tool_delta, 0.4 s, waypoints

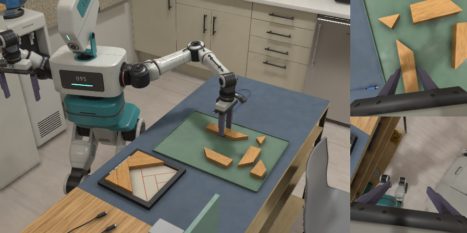R -655 866 1468, 0 100 0, -98 0 19, 128. L 217 1087 1520, 0 100 0, -56 0 -83, 59. Base. Camera 1120, -1 55 83, 100 1 0

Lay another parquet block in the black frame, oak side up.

L500500500500500500460 B500500500
